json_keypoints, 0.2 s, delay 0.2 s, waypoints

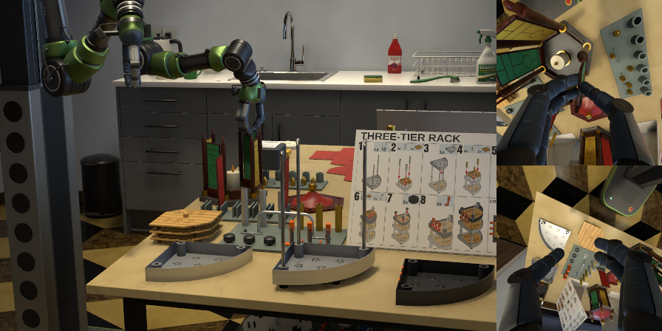R 402 -400 416, 0 0 -100, -49 87 0, 45, tips 0 -31 145, 12 31 147, -12 31 147. L 517 157 198, -6 -11 -99, 50 86 -12, 0, tips 0 8 144, 12 -7 146, -12 -6 146. Base. Camera 1209 -2120 639, -29 93 -22, 96 29 -2
{"right": {"points": [401.5, -399.1, 536.0, 417.6, -427.8, 416.1, 385.9, -371.3, 415.8], "thumb": [0.0, -31.4, 145.2], "index": [11.5, 30.5, 146.7], "middle": [-11.5, 30.5, 146.7]}, "left": {"points": [523.8, 169.8, 316.7, 522.0, 165.5, 196.4, 512.0, 148.3, 198.8], "thumb": [0.0, 8.2, 143.9], "index": [11.5, -6.8, 145.7], "middle": [-11.5, -6.4, 145.8]}, "base": [0.0, 0.0, 0.000]}

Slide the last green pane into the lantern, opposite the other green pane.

{"right": {"points": [401.7, -399.8, 535.6, 417.8, -428.1, 415.8, 386.2, -372.3, 415.5], "thumb": [0.0, -31.7, 145.2], "index": [11.5, 30.2, 146.1], "middle": [-11.5, 30.2, 146.1]}, "left": {"points": [525.6, 171.4, 309.7, 523.4, 167.7, 189.4, 513.4, 150.5, 191.8], "thumb": [0.0, -14.6, 130.0], "index": [11.5, 10.7, 136.0], "middle": [-11.5, 11.9, 135.7]}}
